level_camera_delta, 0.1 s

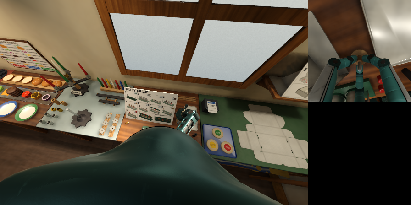R 221 855 329, 1 100 0, 50 0 -86, 15, tips 0 -16 153, 14 8 153, -14 8 153. Base. Camera 887, 0 86 51, 100 0 0

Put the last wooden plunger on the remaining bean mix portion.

R500500500500500500485t500505497i492495495m508495495
